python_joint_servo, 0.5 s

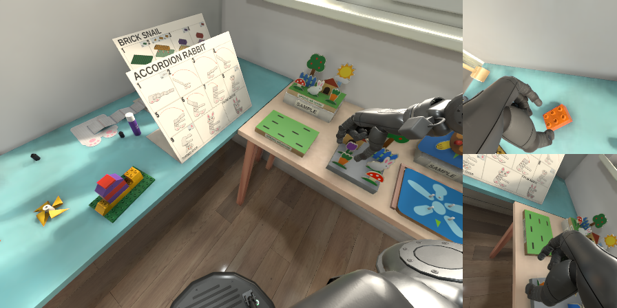R joints 44 138 -52 135 112 -25 6, 300 -439 933, 0 0 -100, 100 0 0, 28, tips 15 17 124, 15 76 125, 6 44 74, -10 40 66, -21 39 60. L joints 97 38 -107 45 64 -76 95, 650 504 791, 0 0 -100, -17 -98 0, 28, tips 15 -17 124, 15 -76 125, 7 -44 74, -10 -40 66, -21 -39 60. Torso joints 195. Base. Camera 139 -32 1272, 56 -28 -78, -38 -92 6
right.servo_j([0.773, 2.412, -0.908, 2.353, 1.950, -0.439, 0.111])
right.gripper.move(0.028)
right.move_thumb(0.015, 0.017, 0.124)
right.move_index(0.015, 0.076, 0.125)
right.move_middle(0.006, 0.044, 0.074)
right.move_ring(-0.010, 0.040, 0.066)
right.move_little(-0.021, 0.039, 0.060)
left.servo_j([1.688, 0.668, -1.873, 0.779, 1.120, -1.325, 1.652])
left.gripper.move(0.028)
left.move_thumb(0.015, -0.017, 0.124)
left.move_index(0.015, -0.076, 0.125)
left.move_middle(0.007, -0.044, 0.074)
left.move_ring(-0.010, -0.040, 0.066)
left.move_little(-0.021, -0.039, 0.060)
torso.move(0.195)
base.move(0.000, 0.000, 0.000)

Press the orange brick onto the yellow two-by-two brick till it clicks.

right.servo_j([0.779, 2.414, -0.907, 2.353, 1.955, -0.444, 0.107])
right.move_thumb(0.016, 0.017, 0.124)
right.move_index(0.015, 0.077, 0.125)
left.servo_j([1.648, 0.648, -1.919, 0.747, 1.145, -1.240, 1.648])
left.move_thumb(0.015, -0.016, 0.124)
left.move_middle(0.007, -0.044, 0.075)
torso.move(0.194)
base.move(0.000, 0.000, -0.001)
